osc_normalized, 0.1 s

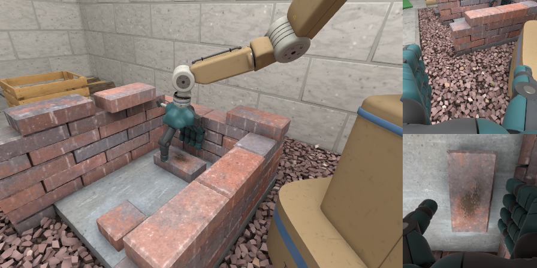R 467 -542 151, 6 -6 -100, -72 -70 0, 120, tips 0 -74 181, 43 71 184, 14 71 184, -14 71 184, -43 71 184. L 377 356 313, 35 -87 -35, -93 -38 0, 156, tips 0 97 180, 43 -93 183, 14 -93 183, -14 -93 183, -43 -93 183. Camera 513 158 581, -16 -87 -47, -99 16 4

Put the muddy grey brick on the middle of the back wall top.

[-0.006, 0.013, -0.077, 0.000, 0.000, 0.000, -0.55, 0.000, 0.000, 0.000, 0.000, 0.000, 0.000, 0.000, 0.000, 0.000, 0.000, 0.000, 0.000, 0.000, 0.000, 0.000, 0.000, 0.000, 0.000, 0.000, 0.000, 0.000, -1.00, 0.000, 0.000, 0.000, 0.000, 0.000, 0.000, 0.000, 0.000, 0.000, 0.000, 0.000, 0.000, 0.000, 0.000, 0.000]
